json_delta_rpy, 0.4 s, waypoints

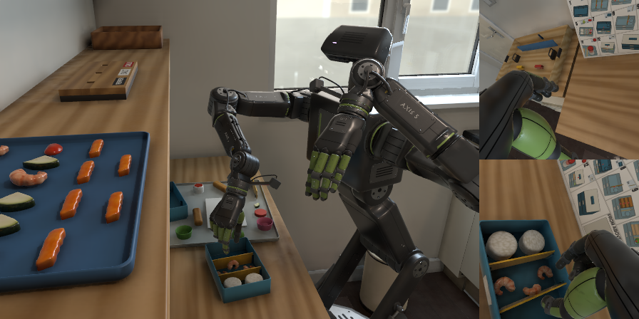R 479 83 89, 0 0 -100, 79 61 0, 26, tips 15 19 125, 15 75 126, 6 43 74, -10 40 67, -21 39 59. L 376 335 374, -1 1 -100, -90 -43 0, 96, tips 15 12 123, 21 -106 124, 4 -106 125, -13 -107 122, -28 -104 102. Base. Camera 848 926 740, -39 -83 -40, -91 42 0

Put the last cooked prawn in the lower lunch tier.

{"right": {"position": {"x": -5.9, "y": -2.1, "z": 0.0}, "rotation": {"roll": 0.2, "pitch": -0.3, "yaw": -24.8}, "grip": 0.26, "thumb": {"thumb_x": 0.3, "thumb_y": 0.1, "thumb_z": 0.1}, "index": {"index_x": -0.2, "index_y": 0.1, "index_z": 0.0}, "middle": {"middle_x": 0.5, "middle_y": 0.0, "middle_z": 0.2}, "ring": {"ring_x": -0.1, "ring_y": 0.7, "ring_z": -0.4}, "little": {"little_x": -0.4, "little_y": 0.0, "little_z": -0.3}}, "left": {"position": {"x": -0.1, "y": 0.2, "z": -0.1}, "rotation": {"roll": 0.1, "pitch": 0.0, "yaw": 0.0}}}
